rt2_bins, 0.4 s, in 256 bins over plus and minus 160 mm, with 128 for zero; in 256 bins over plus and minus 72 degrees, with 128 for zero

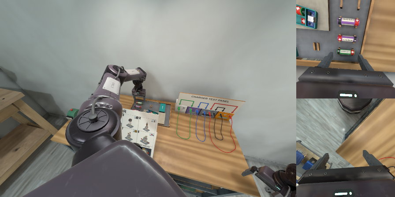R 563 -174 82, 0 0 -100, 0 100 0, 110. L 421 663 62, 0 0 -100, -66 75 -1, 80. Base. Head 55 43. Camera 105 72 705, 42 60 -68, 82 -57 0

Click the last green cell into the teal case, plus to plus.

0 128 128 128 128 128 128 0 127 128 126 128 128 128 70 128 128 128 128 128
